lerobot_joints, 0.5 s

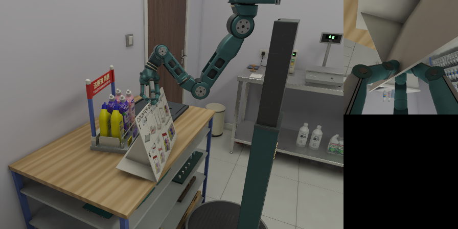R joints -27 22 118 18 -107 -144, 380 276 283, -37 42 -83, -93 -26 27, 0, tips 0 -11 152, 6 4 152, -4 2 151. Torso joints 834. Base. Camera -186 1234 718, 40 -82 -41, -90 -44 2
{"j1.pos": -26.7, "j2.pos": 22.2, "j3.pos": 117.8, "j4.pos": 18.2, "j5.pos": -107.5, "j6.pos": -143.9, "grip.pos": 0, "thumb_x.pos": 0.0, "thumb_y.pos": -10.8, "thumb_z.pos": 152.1, "index_x.pos": 6.4, "index_y.pos": 3.7, "index_z.pos": 151.9, "middle_x.pos": -4.2, "middle_y.pos": 2.5, "middle_z.pos": 151.0, "t1.pos": 833.7, "forward.pos": 0.0, "left.pos": 0.0, "turn_left.pos": 0.0}

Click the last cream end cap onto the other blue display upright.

{"j1.pos": -25.5, "j2.pos": 25.3, "j3.pos": 107.0, "j4.pos": 18.6, "j5.pos": -100.5, "j6.pos": -147.4, "grip.pos": 13, "thumb_x.pos": 0.0, "thumb_y.pos": 10.8, "thumb_z.pos": 139.5, "index_x.pos": -18.3, "index_y.pos": -10.1, "index_z.pos": 132.1, "middle_x.pos": 19.0, "middle_y.pos": -11.6, "middle_z.pos": 130.9, "t1.pos": 833.6, "forward.pos": -0.2, "left.pos": 0.0, "turn_left.pos": 0.0}
